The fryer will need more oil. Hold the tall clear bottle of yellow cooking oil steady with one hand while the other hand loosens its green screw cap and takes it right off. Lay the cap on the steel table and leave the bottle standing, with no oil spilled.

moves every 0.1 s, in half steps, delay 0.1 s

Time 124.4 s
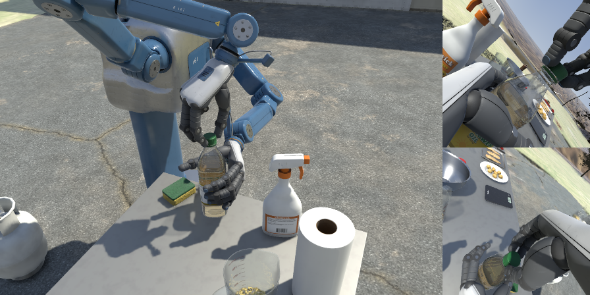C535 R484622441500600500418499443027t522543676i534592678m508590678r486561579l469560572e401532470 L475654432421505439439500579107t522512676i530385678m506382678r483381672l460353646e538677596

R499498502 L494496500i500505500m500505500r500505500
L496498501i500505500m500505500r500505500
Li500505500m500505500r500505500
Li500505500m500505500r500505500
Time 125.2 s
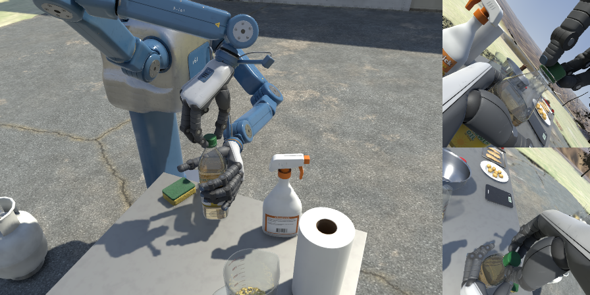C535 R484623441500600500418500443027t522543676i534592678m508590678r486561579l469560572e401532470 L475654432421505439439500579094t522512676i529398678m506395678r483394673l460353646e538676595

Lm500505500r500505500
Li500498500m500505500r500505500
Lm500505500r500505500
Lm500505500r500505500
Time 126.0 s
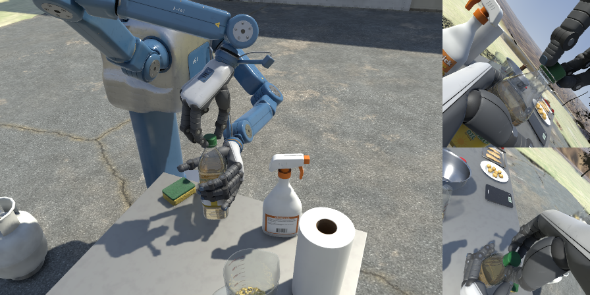C535 R484623441500600500418500443027t522543676i534592678m508590678r486561579l469560572e401532470 L475654432421505439439500579088t522512676i530397678m506409678r483407673l460353646e538676595

Lm499505500r500505500
Lm500505500r500505500
Lm500505500r500499500
Lm500505500
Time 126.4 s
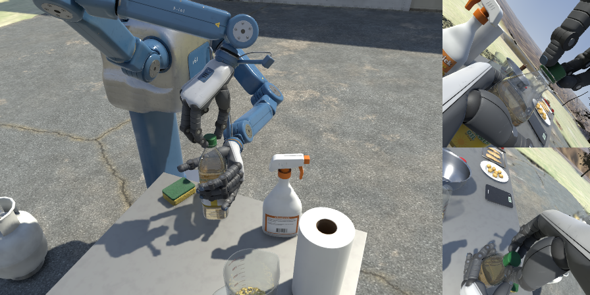C535 R484623441500600500418500443027t522543676i534592678m508590678r486561579l469560572e401532470 L475654431421505439439500579085t522512676i530397678m506415678r483413673l460353646e538676595

Lm500505500
Lm500505500
Lm500505500
Lt500490502i500504499m500502499r500501500
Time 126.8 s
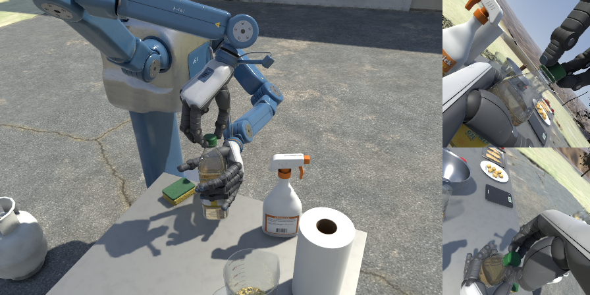C535 R484623441500600500418500443027t522543676i534592678m508590678r486561579l469560572e401532470 L475654432421505439439500579082t522512676i530397678m505421678r483410673l460353646e538676595

Lt500471504i500513497m501505496r500503499l500501501
Lt501453503i499521495m501509495r500505498
Lt501456500i499520495m501511495r500505498l500502501
Lt501466497i499516496m501512495r500505499
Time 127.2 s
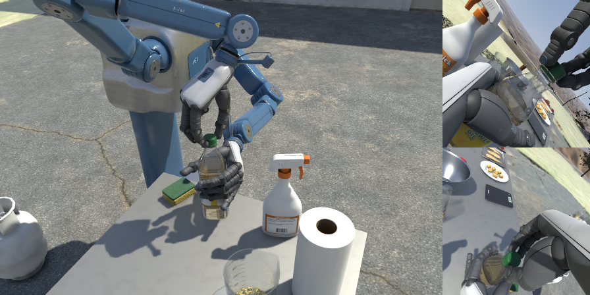C535 R484623441500600500418500443027t522543676i534592678m508590678r486561579l469560572e401532470 L475654432421505439439500579045t522484680i529409675m506426675r483414671l460354646e538676595

hold
Li500508499m500507498r500503500
Lt501469491i500518498m500513498r500503499
Rt502526491i498487496m500486494r499500501l501499501 Lt502463486i499529495r500504499
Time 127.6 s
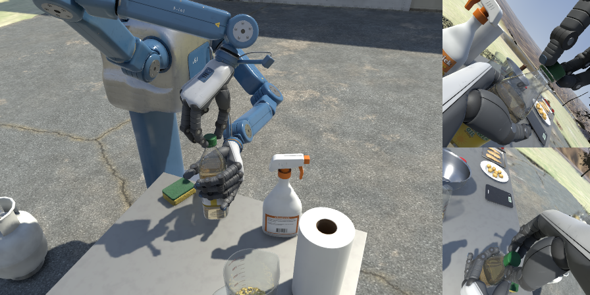C535 R484623441500600500418500443027t522543676i534591678m508590678r486561579l469560572e401532470 L475654431421505439439500579025t523470679i529416674m507431674r483418671l460355647e538676595

Rt504540484i497480494m499479491 Lt502465487i499530493m501513496r500501500
R499498502t505545481i497478493m499477490
R499496502498494499500t505546481r500500499 Lt500470492m499506497r500500501
R500496500498484499500i497478492
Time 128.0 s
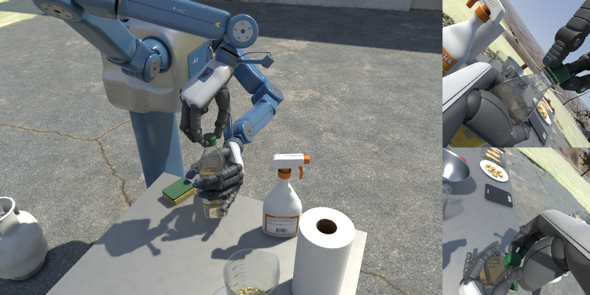C535 R484623441500600500418500443025t521543676i534590678m507589677r485561580l469559573e401532470 L475655431421505439439498579015t525467673i536422677m509439673r483420670l460355647e538675595

R500498500500474500500t505546480m500478489 Lm499504499r500501500
R500498500500464500500
R498496499498458499500 Li493524490r500502500
R498496499498454499500
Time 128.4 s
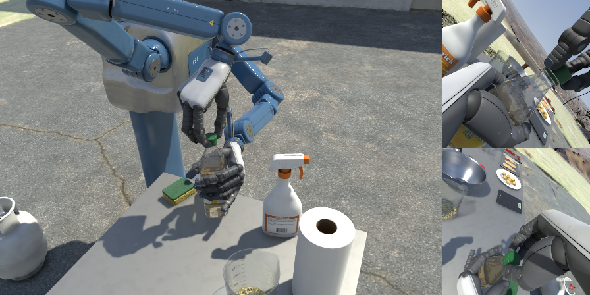C535 R484623442499600501431500427025t527543676i534591678m507587677r486561580l469559573e396534469 L476655431421505439439496579016t525469674i536423677m506439674r483421671l460355647e539674595

R501496498498452499500t497546480m500482491
R501496498498452499500 Lt499466492i489522491m500503497r500502500
R502496499496450499500t492545481i496477492
R502496499496450499500t489545481 Li488523490m501503498r500502500
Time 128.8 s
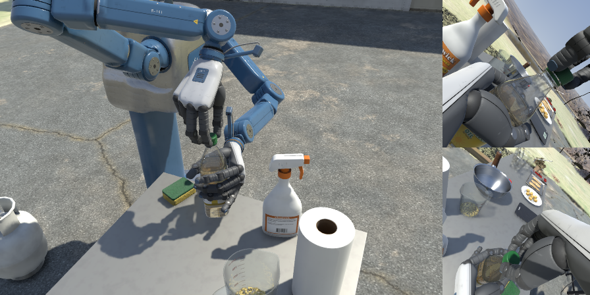C535 R483623442499600501459501409022t534544676i534591678m506583676r486561580l469559573e385540467 L476655431421505439439495579015t526470674i539426676m506441673r483423671l460355647e539674595

R502496499498452499500t486545481m501487493
R502494499499454498500t483545481 Li489524490m500502500r500502500
R501494498498458499500t480544481i497474491m502490494
R502494501498462499500 L490490508492500492500
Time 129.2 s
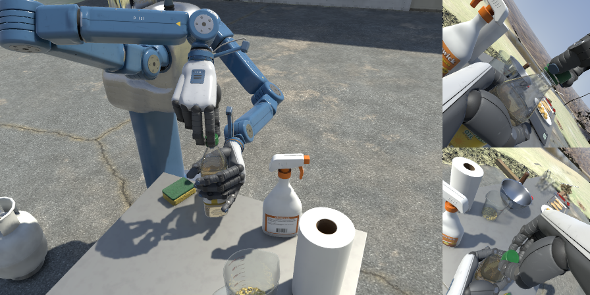C535 R483623441500600501490501401020t539546676i533593678m506580675r486561580l469559573e374551464 L476655431421504439438496579015t525469674i533425676m507440673r483425671l460355647e538675595

R504494501498476499500t477543480 Lr500502499
R504494501
hold
Rt477543480
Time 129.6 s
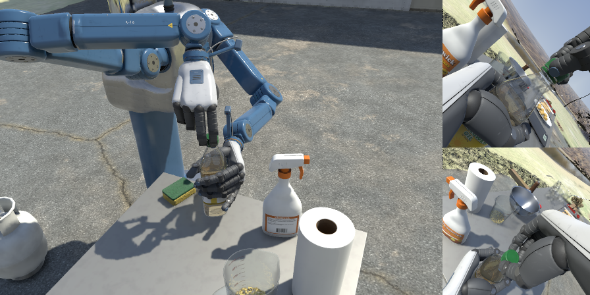C535 R483623441499600500501500400021t536545676i533593678m507582676r486561580l469559573e369556463 L476654431422504438438497578016t524469674i531424676m506440673r483427670l460355647e537676595

R502494501498492499500
R500496500498484499500t491544481i497477492m500480491
R498496501500476500500t507542483i497485494m499474489
R498496501500472500500t514541485i497489496
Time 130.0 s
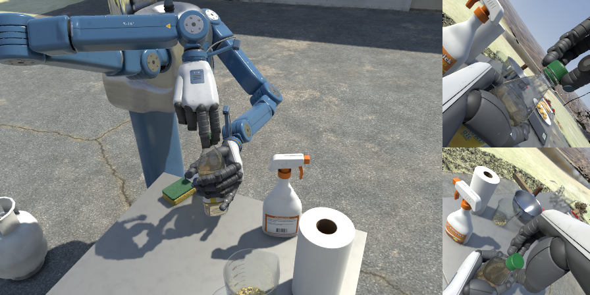C535 R483623441500600499509499400021t502545673i534582676m509592678r486561580l469559573e368558462 L474654431421505439438498579014t522468674i531426676m506441673r483428670l460355647e537676595

R497496503500474500500t517542484
R499496504502482501500t518543484 L501498504t502468493i497525489m501501500
R499496502t518544483
L501498504
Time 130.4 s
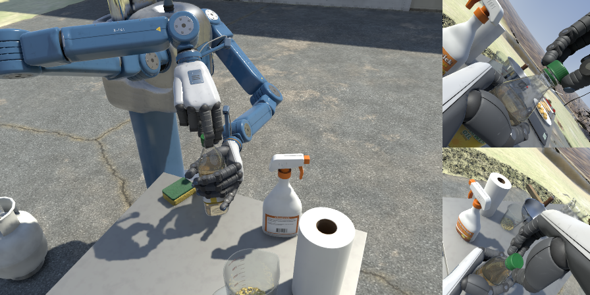C535 R483623441500600500525500403023t506544674i534584676m510591677r486561580l469559573e363567461 L475654431421505439438498579013t522468674i530426675m507441673r483428670l460355647e538676595

Rt518545482i497487495 Lm500499500
Rt517542484i497487495m498478491r500501499l500501499 Lt501471494i498522491m499498501
Rt516536488i497490496m498481493e504528485 Lt501478497i498519493m499497502r500499501l500499500
Rt515529491i497493497m499484494e509550473 Lt500485499i497516494m499496502
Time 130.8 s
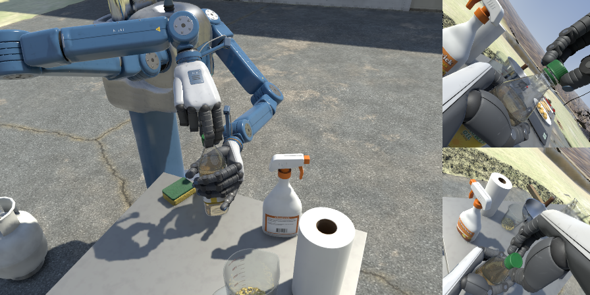C535 R483623441499600500525500403024t511543675i535586677m509590677r486561579l469560572e362567460 L475654431421505439439498579014t523469674i532426676m506440674r483427670l460355647e538675595

Rt512524493i497494498m500487496e515558469 Lt499491500i497514495r500498501
Rt509521494i498493498m500489496e517558469 Lt502491500i501512496
Rt506519495i498492498m500490496e516558471 Lt501491500i501511497r500499501
Rt504518496i498493498m500491497e517552476 Lt500491500i500510497m500499500l500501500
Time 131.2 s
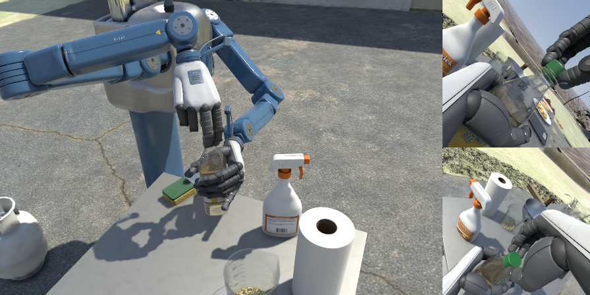C535 R483623441500600500525500403027t520542676i534590678m508590678r486561579l468560572e364578455 L475654431421505439439498579023t523475675i529425676m506436676r483425671l460354647e539674595

Rt504517496e516550477 Lt499491500i499510497
Rt504517496i498494498m500492497e518546480 Lt499491500l500499499
R501496502498500499500t504516496m500493497e515540483 Li499510497l500498499
Re514536485 Lt498490499m500499500
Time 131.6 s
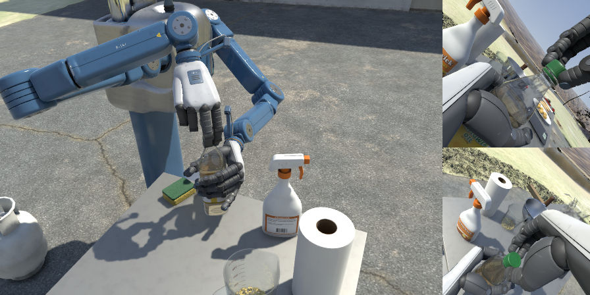C535 R483623441500600500525501403027t520541677i533590678m508589678r486561579l468560572e367589450 L475654432421505439439499579028t523478676i529423677m506435676r483425672l460355646e539675595

hold
R499496502t504515496e511526490 Lt498490500
Re511528490 Lt498491500
Ri499495499m501494498
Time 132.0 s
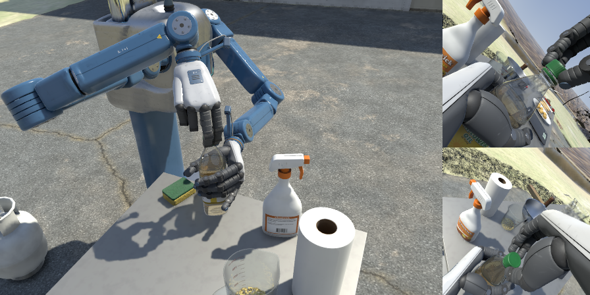C535 R483623441500600500525500403028t520541677i533590678m508589677r486561579l468560572e370595448 L475654432421505439439499579029t523479676i529423677m506434676r483425672l460354646e539675595

Re508516494
R499496502
hold
Re505516495
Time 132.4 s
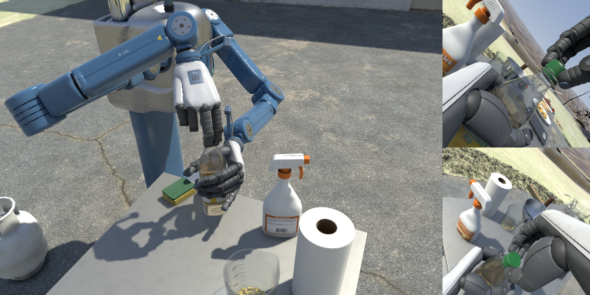C535 R483623441500600500525500403028t521541677i533590678m509589678r486561579l468560572e371599447 L475654431421505439439498579030t523480676i529422677m506434676r483425672l460354646e539675595

hold
Lt497490500
hold
R499496502500496500500
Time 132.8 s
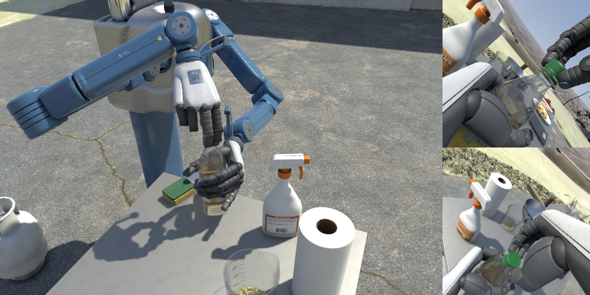C535 R483623441500600500525500403028t521541677i533590678m509589678r486561579l468560572e372601446 L475654431421505439439498579030t523480676i529423677m506434676r483425672l460354646e539675595

R499496502500486500500
R500496500499474498500
R500494500499460498500
R500494500500448500500e491588502
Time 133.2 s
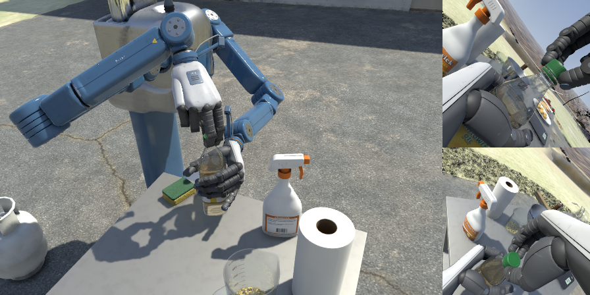C535 R483623441500600500539500408028t522540677i533591678m509588678r486561579l468560572e372607446 L475654432421505439439498579031t523480676i529423677m506434676r483425672l460354646e539675595

R500494500500436500500
R498494501498428499500
R498494501499426498500e497586510 Lt496489499
R500496500501426498500
